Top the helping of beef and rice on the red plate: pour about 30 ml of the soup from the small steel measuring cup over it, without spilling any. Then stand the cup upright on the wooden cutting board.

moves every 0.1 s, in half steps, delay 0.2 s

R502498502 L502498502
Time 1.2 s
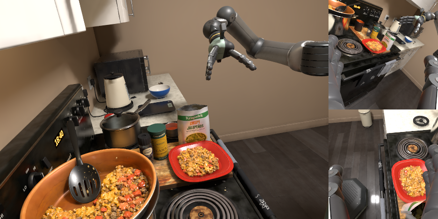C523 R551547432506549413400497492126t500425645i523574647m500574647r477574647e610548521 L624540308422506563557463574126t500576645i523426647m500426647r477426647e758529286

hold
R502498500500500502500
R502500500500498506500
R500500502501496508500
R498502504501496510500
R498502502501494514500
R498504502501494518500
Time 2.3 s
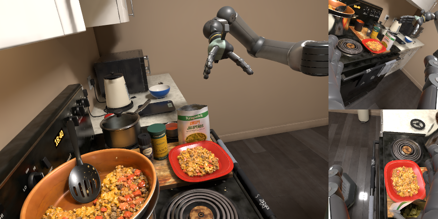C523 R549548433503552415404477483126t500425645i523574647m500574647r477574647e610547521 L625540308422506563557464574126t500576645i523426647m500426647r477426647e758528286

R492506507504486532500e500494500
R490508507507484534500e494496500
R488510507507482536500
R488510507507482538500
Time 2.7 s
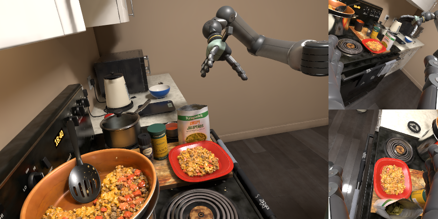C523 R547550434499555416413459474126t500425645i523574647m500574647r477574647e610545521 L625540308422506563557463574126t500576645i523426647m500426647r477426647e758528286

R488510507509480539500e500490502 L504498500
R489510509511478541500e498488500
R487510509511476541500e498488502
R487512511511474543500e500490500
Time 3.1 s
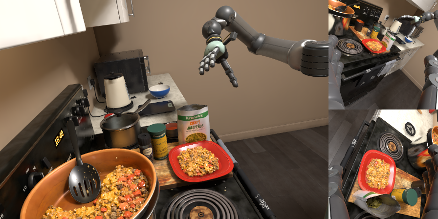C523 R544553435494560420436436457126t500425645i523574647m500574647r477574647e610543521 L625540308422506563557464574126t500576645i523426647m500426647r477426647e758529286

R487514511513472545500e502488502
R485512513516472547500e502486500
R485512513516470549500e504488500
R485512513518466549500e502484500
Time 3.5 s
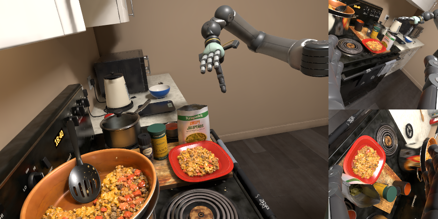C523 R540556437490565424466426442126t500425645i523574647m500574647r477574647e611540521 L625540308422506563557464574126t500576645i523426647m500426647r477426647e758528286

R485512515520464549500e500482498
R485514515520464549500e502486498
R485514517522464549500e504486498
R485512517524462546500e500484498
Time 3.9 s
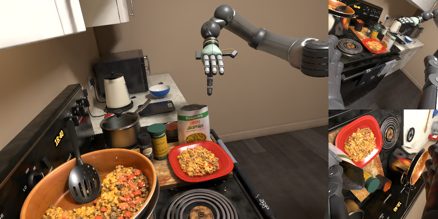C523 R536559440484570430511431428126t500425645i523574647m500574647r477574647e611537521 L625540308422506563557463574126t500576645i523426647m500426647r477426647e758529286

R485512519525458546500e496484496
R483512519525456546500e498486498
R483510519527456546500e502482498
R486510521529456546500e504482498
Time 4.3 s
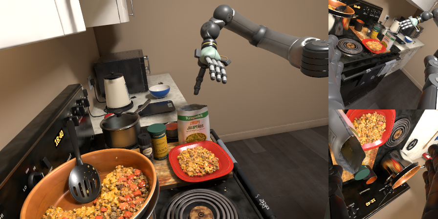C523 R532563445478576438559460430126t500425645i523574647m500574647r477574647e611533520 L625540308422506563557463574126t500576645i523426647m500426647r477426647e758529286

R487510519529454542500e500484498
R487510519529454540500e500482496
R486510521531452540500e500482496
R486510521533452538500e498484496
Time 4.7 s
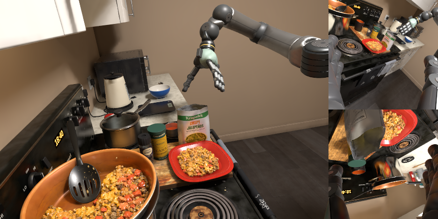C523 R528566449472580447587498451126t500425645i523574647m500574647r477574647e612529520 L625540308422506563557464574126t500576645i523426647m500426647r477426647e758528286

R488508521533452538500e500486496
R488508523533452536500e500488496
R488506523532452532500e498486496
R490506521534452530500e496484494
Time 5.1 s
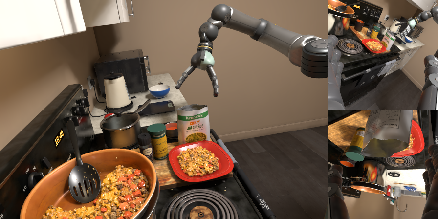C523 R524568454467584457594532490126t500425645i523574647m500574647r477574647e612526519 L625540308422506563557463574126t500576645i523426647m500426647r477426647e758529286

R490506521534452530500e498484494
R490504521534452528500e500486496
R492504521534456524500e498484494
R492502521534456522500e498484494
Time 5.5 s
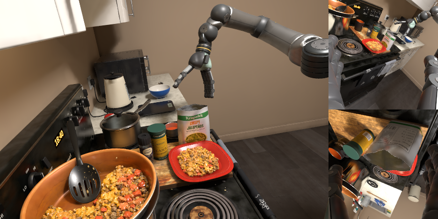C523 R521570459463586466581548534126t500425645i523574647m500574647r477574647e611523518 L625540308422506563557463574126t500576645i523426647m500426647r477426647e758528286

R492502521532456520500e498488496
R492502521532458520500e500490496
R491502519531460518500e500488496
R493500519529460516500e498488494
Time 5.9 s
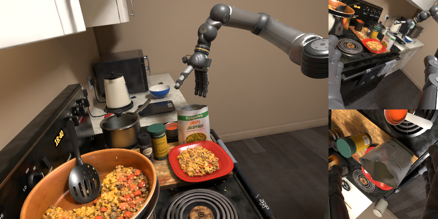C523 R519570463460588474560547565126t500425645i523574647m500574647r477574647e611520517 L625540308422506563557463574126t500576645i523426647m500426647r477426647e758529286

R493500517529462512500e498488496
R495500516527466512500e496490494
R495500514525468510500e498492496
R495500514525468508500e498490496
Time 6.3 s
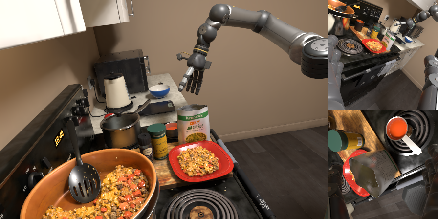C523 R517571467457589481532534589126t500425645i523574647m500574647r477574647e611518516 L625540308422506563557463574126t500576645i523426647m500426647r477426647e758529286

R497498514523470508500e498492496
R497498512521474506500e500494498
R497498512519478507500e498494496
R499498510516480505500e498494496
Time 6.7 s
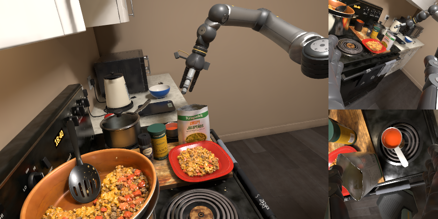C523 R516571470455589487508518598126t500425645i523574647m500574647r477574647e610516515 L625540308422506563557464574126t500576645i523426647m500426647r477426647e758529286

R499498508514482505500e498496498
R499498508512486503500
R500498506510488503500
R500498504508490501500
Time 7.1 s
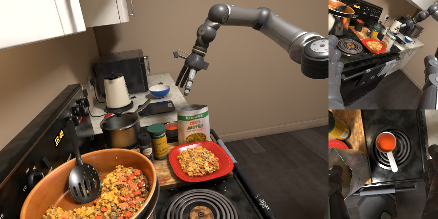C523 R515571472454588491493506600126t500425645i523574647m500574647r477574647e610515514 L625540308422506563557464574126t500576645i523426647m500426647r477426647e758529286

R502498504506492502500
hold
R502498502
hold
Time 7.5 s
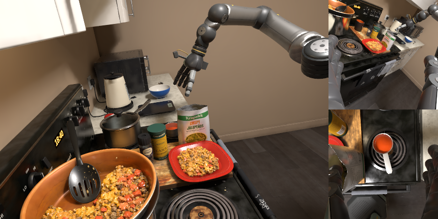C523 R514571473454588493486500599126t500425645i523574647m500574647r477574647e610514514 L625540308422506563557463574126t500576645i523426647m500426647r477426647e758529286

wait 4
R504498502
hold
hold
R498502506500498500500
R491510513500496500500t500504500i500496500m500496500r500496500
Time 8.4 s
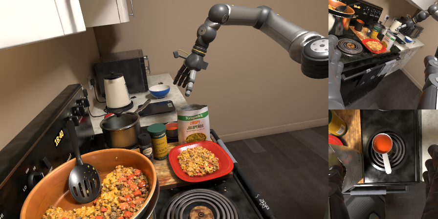C523 R514571473454588493486500599126t500425645i523574647m500574647r477574647e611514514 L625540308422506563557463574126t500576645i523426647m500426647r477426647e758529286

R482524521500492500500t500507500i500493500m500493500r500493500
R476538528500488500500t500510500i500490500m500490500r500490500
R478556522500484500500t500510500i500490500m500490500r500490500
R481570509500480502500t500509500i500490500m500490500r500490500e487534509
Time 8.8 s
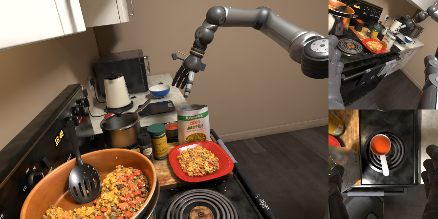C523 R511575476454588491481500598120t500430645i523568647m500568647r477568647e609516515 L625540308422506563557463574126t500576645i523426647m500426647r477426647e758529286

R484578495500478502500t500507499i500496499m500496499r500496499e480538507
R487576485500478500500t500505499i500496499m500496499r500496499e478530504
R492568479500484500500t500501501i500498500m500498500r500498500e478526502
R496558476500490502500t500496500
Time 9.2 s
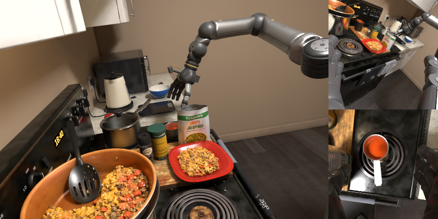C523 R506591477456588484466500594100t500440645i523558647m500558647r477558647e605523516 L625540308422506563557464574126t500576645i523426647m500426647r477426647e758529286

R499540482t500499499
R499520490t500503500i500498500m500498500r500498500
R502508496t500513501i500494501m500494501r500494501
Rt500502500i500501500m500501500r500501500
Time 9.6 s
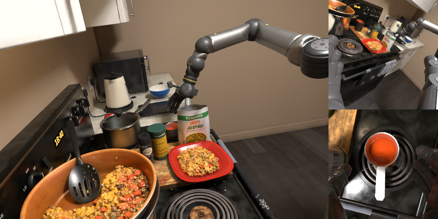C523 R505603473457588481460500592099t500439645i523556647m500556647r477556647e602526516 L624540308422506563557463574126t500576645i523426647m500426647r477426647e758528286

Ri500502500m500502500r500502500
hold
R502498500t500500499i500499499m500499499r500499499
R498504498i500500499m500500499r500500499
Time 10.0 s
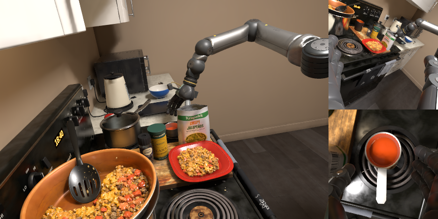C523 R505603473457588481460500592095t500442645i523556647m500556647r477556647e602527516 L625540308422506563557463574126t500576645i523426647m500426647r477426647e758529286

R492514497t500507500i500497500m500497500r500497500
R485528493t500501500i500499500m500499500r500499500
R479540492500502500500t500504501i500496501m500496501r500496501
R479540492t500499500i500499500m500499500r500499500
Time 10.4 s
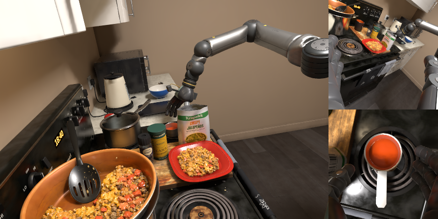C523 R502607472457588481460500592090t500446645i523554646m500554646r477554646e599528515 L625540308422506563557464574126t500576645i523426647m500426647r477426647e758529286

R483534493500500500500t500501500i500498500m500498500r500498500
R490522495t500506500i500496500m500496500r500496500e482516495
R496514496t500501500i500498500m500498500r500498500
Rt500503500i500497500m500497500r500497500
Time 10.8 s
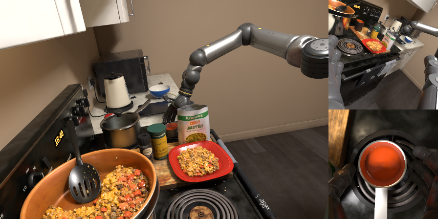C523 R498615470457589481460500592084t500449645i523550647m500550647r477550647e593531514 L624540308422506563557463574126t500576645i523426647m500426647r477426647e758528286

hold
R502498500t500508500i500495500m500495500r500495500
Rt500501500i500498500m500498500r500498500
Rt500503500i500495500m500495500r500495500
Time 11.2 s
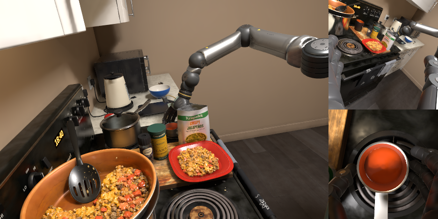C523 R498616470457588481460500592079t500451645i523548647m500548647r477548647e593531513 L625540308422506563557464574126t500576645i523426647m500426647r477426647e758528286

Rt500504500i500493500m500493500r500493500
Rt500508500i500490500m500490500r500490500
Rt500509500i500489500m500489500r500489500
Rt500509500i500488500m500488500r500488500
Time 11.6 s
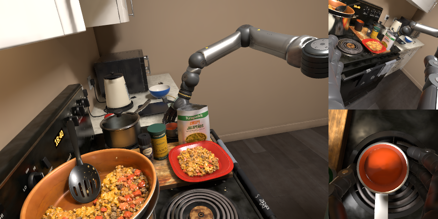C523 R498616470457588481460500592065t500457645i523539647m500539647r477539647e593531513 L625540308422506563557463574126t500576645i523426647m500426647r477426647e758528286

Rt500501500i500501500m500499500r500501500
Rt500506499i500501500m500497500r500501500
Rt500512498i500498499m500495499r500500499
Rt500513498i500495499m500493499r500497499
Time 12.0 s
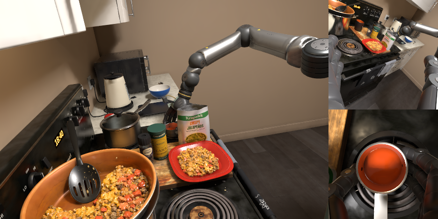C523 R498616470457588481460500592063t500458645i523536647m500539647r477535647e593531513 L625540308422506563557463574126t500576645i523426647m500426647r477426647e758528286

Rt500514498i500492499m500489498r500494499
Ri500491499m500487498
Rr500495500
hold
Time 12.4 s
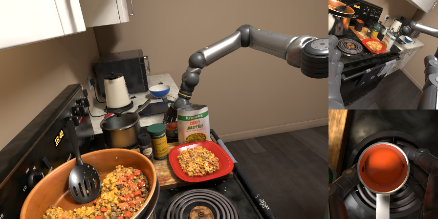C523 R498616470457588481460500592061t500460645i523535647m500539647r477532646e593531513 L625540308422506563557463574126t500576645i523426647m500426647r477426647e758528286

hold
hold
R502488500
R500476500
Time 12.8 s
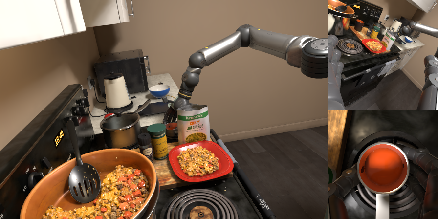C523 R498616470457588481460500592061t500460645i523535647m500539647r477532646e593531513 L625540308422506563557463574126t500576645i523426647m500426647r477426647e758528286

R494456500
R488440499
R479424492
R471412482500502500500e471492482
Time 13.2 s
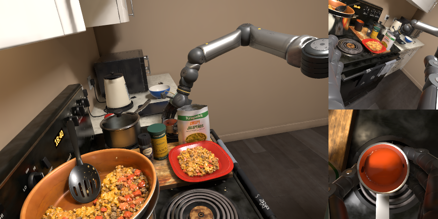C523 R496608470457588481460500592061t500460645i523535647m500539647r477532646e593529513 L625540308422506563557464574126t500576645i523426647m500426647r477426647e758528286

R468408468500504500500
R471412454500506500500
R479422439500506500500e457470463
R489428427500506500500e463450457
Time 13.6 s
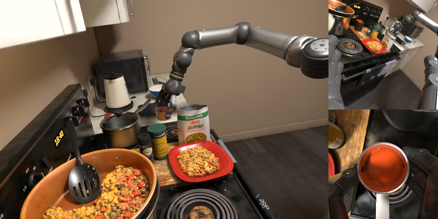C523 R489589463457588483463500593061t500460645i523535647m500539647r477532646e585527508 L624540308422506563557463574126t500576645i523426647m500426647r477426647e758529286

R502440416500508500500e469442454
R513452409500508500500e475442454
R523466404500508500500e475456456
R533478403498508500500e479460455
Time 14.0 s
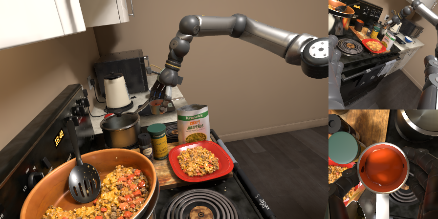C523 R488576445456589486468500595061t500460645i523535647m500539647r477532646e578515499 L625540308422506563557463574126t500576645i523426647m500426647r477426647e758528286

R541494407498506500500e479468457 L502498502
R551504410500506496500
R558518419499508488500e474474452
R563532429499508480500e480464445
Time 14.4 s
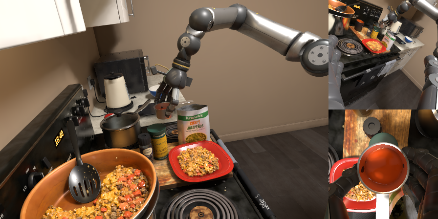C523 R496574424456589488474500596061t500460645i523535647m500539647r477532646e573508489 L625540308422506563557463574126t500576645i523426647m500426647r477426647e758529286

R570544445500506474500
R575554458502504470500
R573560479502504470500
R572560491500502472500
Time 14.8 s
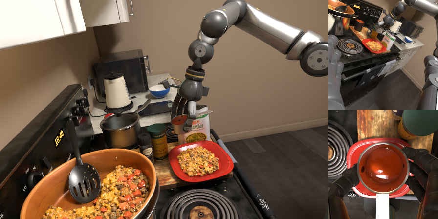C523 R513586409475597492480503598061t500460645i523535647m500539647r477532646e568503479 L625540308422506563557463574126t500576645i523426647m500426647r477426647e758528286

R564552499498500478500
R553542506499500486500
R534526505499500492500
R522514504500500494500
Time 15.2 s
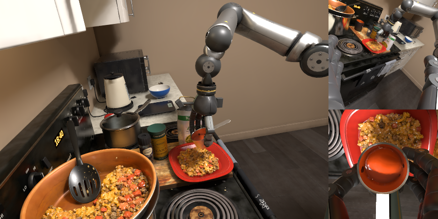C523 R524596409488599492481506598061t500460645i523535647m500539647r477532646e565509480 L624540308422506563557463574126t500576645i523426647m500426647r477426647e759528286

R512504501
hold
hold
hold
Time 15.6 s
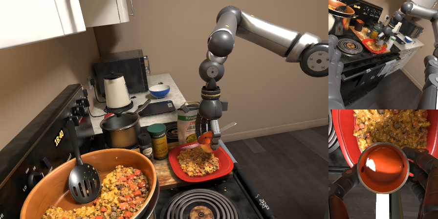C523 R527599409491599491481507598061t500460645i523535647m500539647r477532646e565510480 L625540308422506563557463574126t500576645i523426647m500426647r477426647e758528286

R502498502
hold
hold
hold
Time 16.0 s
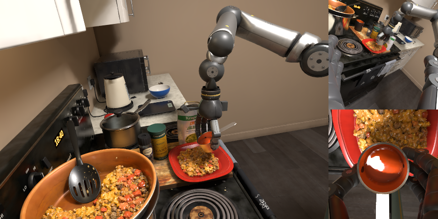C523 R527599409491599491482507598061t500460645i523535647m500539647r477532646e565510480 L625540308422506563557463574126t500576645i523426647m500426647r477426647e758528286

hold
hold
hold
hold
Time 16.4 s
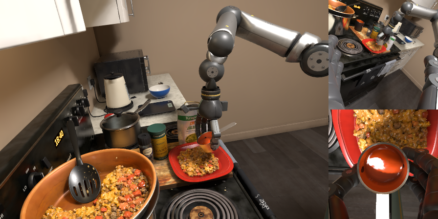C523 R527599409491599491482507598061t500460645i523535647m500539647r477532646e565510480 L625540308422506563557463574126t500576645i523426647m500426647r477426647e758528286

R504500502502500494500
R508502503503498486500
R510502503501498480500
R510504503500500478500
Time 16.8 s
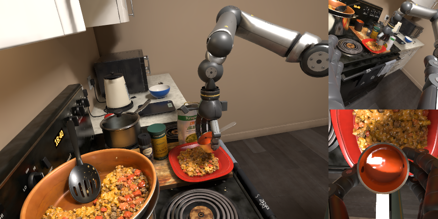C523 R528599409496600492481507598061t500460645i523535647m500539647r477532646e564510479 L625540308422506563557464574126t500576645i523426647m500426647r477426647e758528286

R506502504501500482500
R502500504501500484500
R502498502501500486500
R500496502501500486500
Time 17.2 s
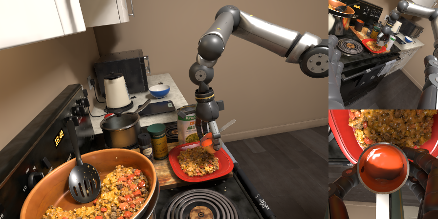C523 R529600410511599493482509598061t500460645i523535647m500539647r477532646e562509475 L624540308422506563557463574126t500576645i523426647m500426647r477426647e758528286

R500496502501500486500
R498496502501500486500
R498496502499500486500
R498496502499500488500
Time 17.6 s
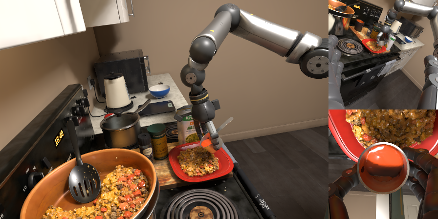C523 R529599410522597493484510598061t500460645i523535647m500539647r477532646e560508470 L625540308422506563557463574126t500576645i523426647m500426647r477426647e759528286

R500498502501500488500
R500498502501500486500
R498498502501500486500
R498498502501500486500
